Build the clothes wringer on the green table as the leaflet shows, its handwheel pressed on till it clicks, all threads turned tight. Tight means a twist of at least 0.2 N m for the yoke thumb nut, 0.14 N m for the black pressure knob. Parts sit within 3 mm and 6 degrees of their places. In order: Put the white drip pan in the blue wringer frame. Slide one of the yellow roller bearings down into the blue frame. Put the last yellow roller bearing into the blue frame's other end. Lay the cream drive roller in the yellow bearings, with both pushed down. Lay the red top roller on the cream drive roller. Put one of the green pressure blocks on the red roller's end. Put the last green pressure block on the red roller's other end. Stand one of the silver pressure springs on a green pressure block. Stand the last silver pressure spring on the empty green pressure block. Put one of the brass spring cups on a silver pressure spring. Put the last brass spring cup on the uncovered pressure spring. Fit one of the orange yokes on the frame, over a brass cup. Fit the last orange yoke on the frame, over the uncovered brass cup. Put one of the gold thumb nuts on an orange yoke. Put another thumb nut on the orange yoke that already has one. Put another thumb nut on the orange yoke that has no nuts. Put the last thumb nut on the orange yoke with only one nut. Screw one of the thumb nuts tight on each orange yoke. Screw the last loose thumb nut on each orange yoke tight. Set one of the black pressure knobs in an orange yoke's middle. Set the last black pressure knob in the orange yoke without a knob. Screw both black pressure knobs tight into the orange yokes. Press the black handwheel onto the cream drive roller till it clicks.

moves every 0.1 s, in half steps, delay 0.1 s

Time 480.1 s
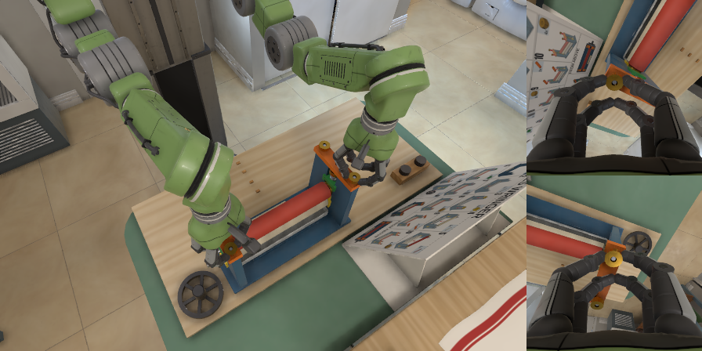C557 R477643305499600500429500430018t519483646i518516646m482505641r482495641e431592366 L547643344499600500421499562019t519517646i518483646m482494643r482506643e511607408

R510496513500602500500t500516494i500476490m500490496r500510496 L508498492499602498500t499494498i500507498m500497501r500503501
R514496512500612500500t500515494i500478490m500492496r500508496 L506498489500610500500t499495499i500505499m500495502r500505502
R516498506498612501500t500513495i500480492m500494498r500506498 L505498487500612500500t500496499i500504499m500495502r500505502
R517498504498612501500t500511496i500484494m500497499r500503499 L503498486500614500500t500497499i500503499m500495501r500505501
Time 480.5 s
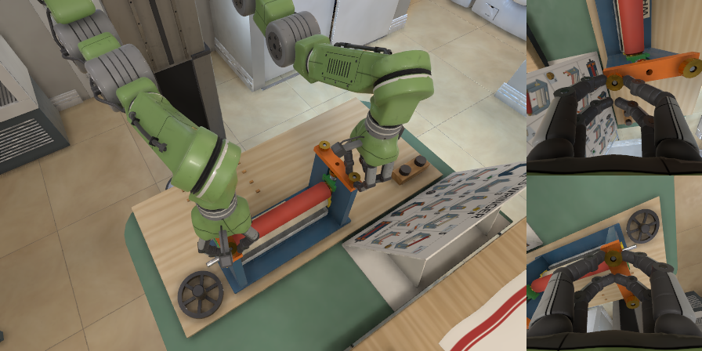C557 R480643306499600500400499499018t519482646i518516646m482506642r482494642e433596366 L548643342500600500488500599020t518519647i518483647m482490645r482510645e512603406

R517498499499612498500t500510497i500486495m500499500r500501500 L498498486500612500500i500502499m500496501r500504501
R515498496499610498500t500508497i500488495m500501500r500499500 L494498485498612501500
R515498494500610500500t500507498i500489496m500502501r500498501 L490498487498612501500t500495498i500504499m500500499r500500501
R511498491500612500500t500505498i500491497m500504501r500496501 L487498490500614500500t500491497i500508497m500505498r500495498
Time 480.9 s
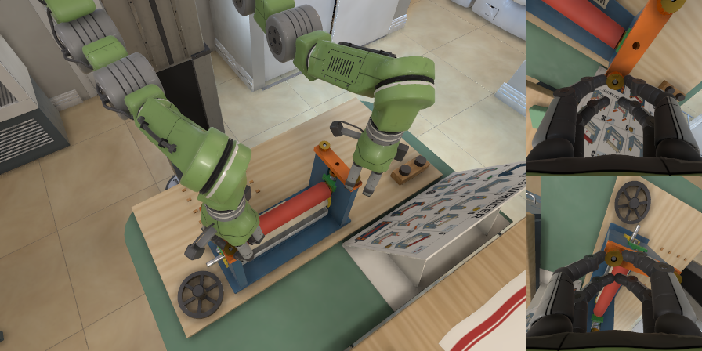C557 R483643305500600500431500572019t519482646i518518647m482507643r482492643e436599363 L547643338500600500565500576021t519519647i518482647m482486646r482514646e512599405

R508498488500610500500i500491497m500504501r500496501 L485498491500612500500t500490496i500510496m500507497r500492497
R505498487500610500500t500504498i500492497m500504501 L482498495498612501500i500512496m500507498r500492497
R503498486500610500500t500506498i500490496m500501500r500499500 L481498497498612501500
R498498486498612501500t500509497i500486495m500496499r500504499 L481498502500614500500i500511497m500502500r500499500
